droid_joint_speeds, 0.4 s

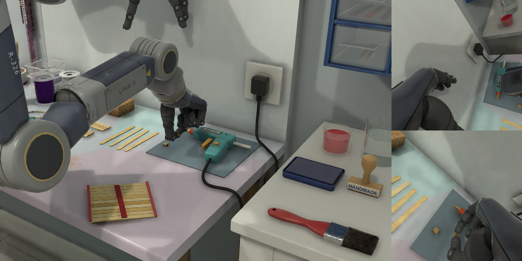R joints 5 15 -51 87 14 -59 -5, 410 83 748, 0 0 -100, 64 77 0, 0, tips 18 35 106, 19 56 108, 7 44 66, -10 41 60, -21 40 54. L joints 66 55 -82 136 37 -98 51, 383 192 969, 0 0 -100, -100 0 0, 96, tips 15 12 123, 21 -106 124, 4 -106 125, -13 -107 122, -28 -104 102. Torso joints 577. Camera 239 -812 1199, 20 88 -43, 97 -22 1

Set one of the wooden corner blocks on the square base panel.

[0.27, -0.35, 0.04, 0.35, -0.08, -0.15, -0.32, 1.00, 0.000, 0.000, 0.000, 0.000, 0.000, 0.000, 0.000, 0.000, 0.000, 0.000, 0.000, 0.000, 0.000, 0.000, 0.000, 0.00, 0.00, 0.00, 0.00, 0.00, 0.00, 0.00, 0.00, 0.000, 0.000, 0.000, 0.000, 0.000, 0.000, 0.000, 0.000, 0.000, 0.000, 0.000, 0.000, 0.000, 0.000, 0.000, 0.000]
